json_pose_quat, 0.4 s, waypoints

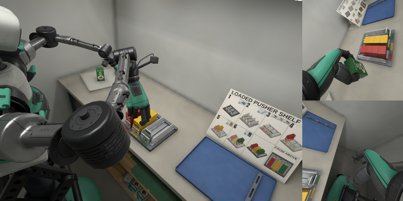R 404 -219 333, 5 16 -99, -5 -99 -16, 51, tips 15 14 124, 24 80 126, 6 80 125, -10 40 66, -22 39 60. L 513 171 214, -2 1 -100, -85 52 2, 50, tips 15 -15 124, 24 -80 125, 6 -81 125, -10 -43 55, -22 -42 51. Base. Camera 167 -651 772, 44 67 -60, 86 -51 6
{"right": {"position": [0.404, -0.219, 0.333], "rotation": [0.080, -0.996, 0.029, -0.022], "gripper": 0.051, "thumb": [0.015, 0.014, 0.124], "index": [0.024, 0.080, 0.126], "middle": [0.006, 0.080, 0.125], "ring": [-0.010, 0.040, 0.066], "little": [-0.022, 0.039, 0.060]}, "left": {"position": [0.513, 0.171, 0.214], "rotation": [0.007, 0.488, -0.873, -0.007], "gripper": 0.050, "thumb": [0.015, -0.015, 0.124], "index": [0.024, -0.080, 0.125], "middle": [0.006, -0.081, 0.125], "ring": [-0.010, -0.043, 0.055], "little": [-0.022, -0.042, 0.051]}, "base": [0.000, 0.000, 0.000]}

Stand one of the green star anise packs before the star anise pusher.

{"right": {"thumb": [0.015, 0.013, 0.124], "little": [-0.021, 0.039, 0.059]}, "left": {"position": [0.493, 0.024, 0.216], "rotation": [0.006, 0.316, -0.949, -0.005], "gripper": 0.035, "thumb": [0.019, -0.057, 0.110], "index": [0.022, -0.057, 0.120], "middle": [0.005, -0.059, 0.119], "ring": [-0.010, -0.043, 0.056]}}
